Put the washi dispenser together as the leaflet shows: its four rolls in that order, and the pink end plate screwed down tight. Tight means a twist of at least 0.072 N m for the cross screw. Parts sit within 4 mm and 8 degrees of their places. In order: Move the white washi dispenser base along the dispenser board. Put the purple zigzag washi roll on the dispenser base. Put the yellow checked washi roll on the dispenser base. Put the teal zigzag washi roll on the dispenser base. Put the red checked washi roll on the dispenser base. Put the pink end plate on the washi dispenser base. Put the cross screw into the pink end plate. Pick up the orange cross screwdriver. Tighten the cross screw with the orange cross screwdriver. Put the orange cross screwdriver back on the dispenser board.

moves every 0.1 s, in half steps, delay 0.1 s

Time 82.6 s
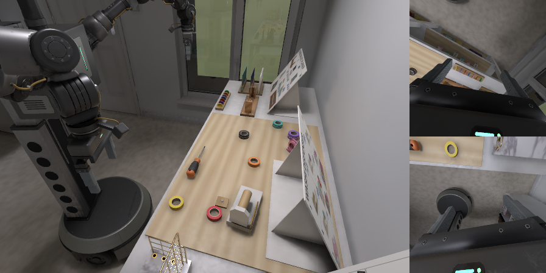C536 R433602350500600500500500400110e380514325 L475591566500600500499500600110e417511584

hold
B503500496
B509500486
B518500472
R502502496 L506502496 B528499457
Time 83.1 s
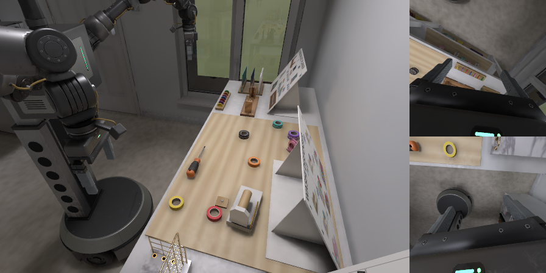C536 R431601347500600500497500400110e378514323 L482590561500600500503500600110e424511581

B536498445
L505502494 B543497434
L501500494 B548497428
R499502497 B550497424
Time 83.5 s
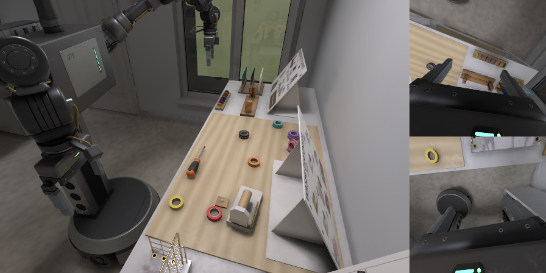C536 R425601330500600500479500402110e368514316 L513591531500600500521500598110e460511562

L501500498 B551496422
B551496422
R496500498 B548497427
R498500499 B544497435
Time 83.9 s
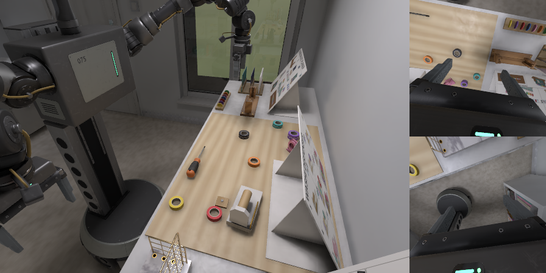C536 R413602311500600500458500409110e354514311 L543591489500600500542500591110e497511530

B539498442
B531498454
L497498505 B521499468
R498498504 B512499481
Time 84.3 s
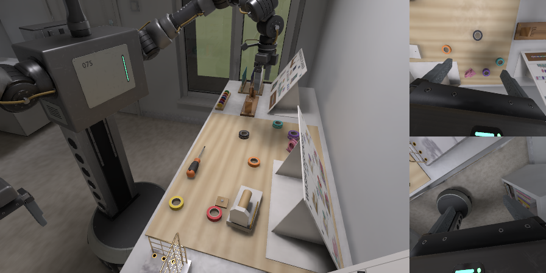C536 R404602301500600500447500415110e347514309 L557591460500600500553500585110e515511510

R500496504
L498498508
hold
hold
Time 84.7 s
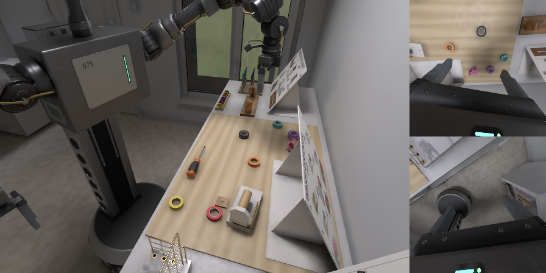C536 R403601300500600500445500416110e345514309 L558591457500600500555500584110e519511504

hold
hold
hold
hold
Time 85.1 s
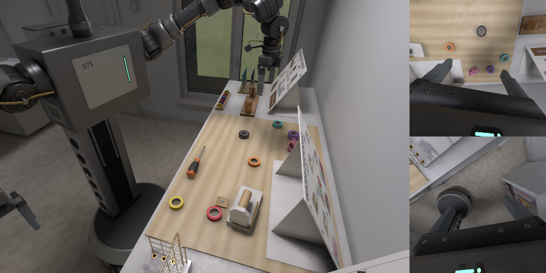C536 R403602300500600500445500416110e345514309 L558591457500600500555500584110e519511504

hold
hold
hold
L504492488503524495500 B500500500
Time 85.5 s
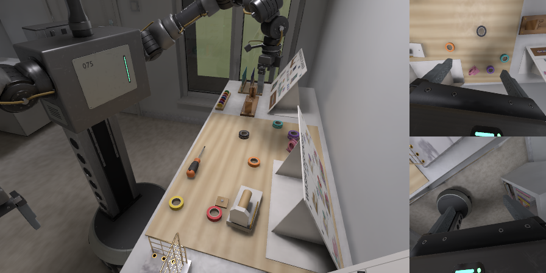C536 R403601300500600500445500416110e345514309 L558591457500600500555500584110e519511504

L509484478506552488500
L516476459510578480500
L519472445512592477500e478466451
L525468428513600475500e479472444
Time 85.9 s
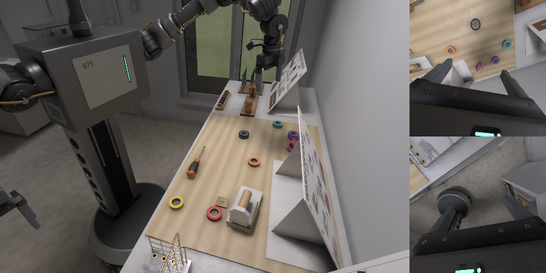C536 R403601300500600500445500416110e345514309 L560588451510599503581490557110e518508500

L528464418513602475500e483482444
L532462406513604475500e491496446
L533460400512602477500e497504449
L533462396513602475500e497508449
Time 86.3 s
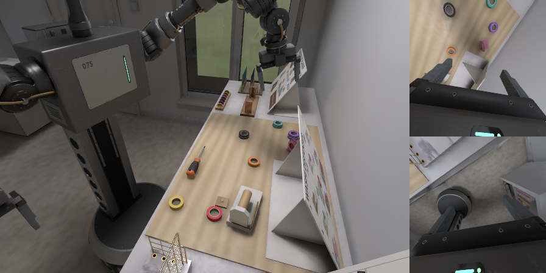C536 R403601300500600500445500416110e345514309 L567580432528596497594472482110e514505486

L531460395511602474500e497510453
L528462396511604474500e500514455
L528460396511604474500e502518456
L525464403513602475500e499516457
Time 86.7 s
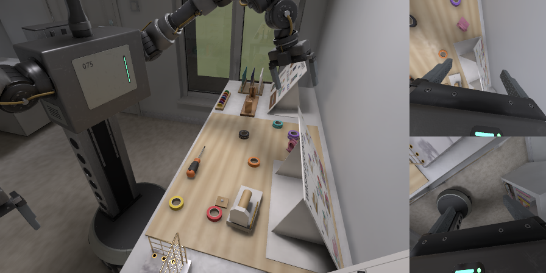C536 R403601300500600500445500416110e345514309 L573572412537591482554463425110e514507477

L522468412513602475500e497514462
L517474423511602474500e499514470
L511478438510600476500e500514478
L507484459508586479500e504514484
